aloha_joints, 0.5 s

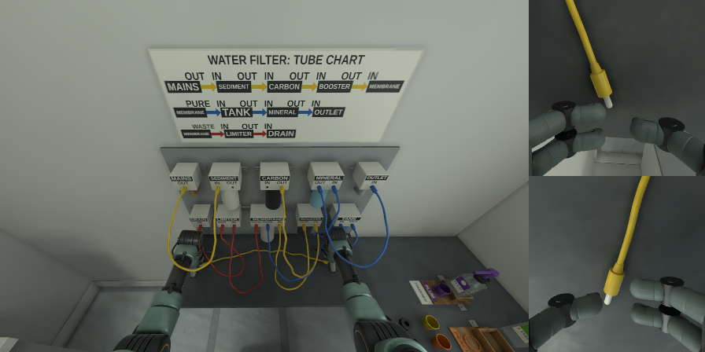R joints 14 3 68 -6 -78 0, 498 -296 27, 6 -15 -99, 100 1 6, 22, tips 0 -20 129, 12 19 131, -12 19 131. L joints 10 4 75 -4 -83 0, 472 298 36, 3 14 -99, -100 0 -3, 19, tips 0 19 128, 12 -17 129, -12 -17 129. Torso joints 891. Base. Head 0 41. Camera 138 0 861, 75 0 -66, 0 -100 0
[0.166, 0.065, 1.305, -0.073, -1.441, 0.000, 0.15, 0.000, 0.019, 0.128, 0.012, -0.017, 0.129, -0.012, -0.017, 0.129, 0.238, 0.051, 1.181, -0.103, -1.356, 0.003, 0.17, 0.000, -0.020, 0.129, 0.012, 0.019, 0.131, -0.012, 0.019, 0.131, 0.891, 0.000, 0.000, 0.000, 0.001, 0.714]

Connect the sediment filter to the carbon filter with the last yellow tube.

[0.199, 0.045, 1.250, -0.127, -1.430, 0.080, 0.17, 0.000, 0.020, 0.129, 0.012, -0.019, 0.131, -0.012, -0.019, 0.131, 0.296, 0.016, 1.091, -0.217, -1.403, 0.245, 0.17, 0.000, -0.020, 0.129, 0.012, 0.018, 0.131, -0.012, 0.019, 0.131, 0.891, 0.000, 0.000, 0.000, 0.001, 0.716]
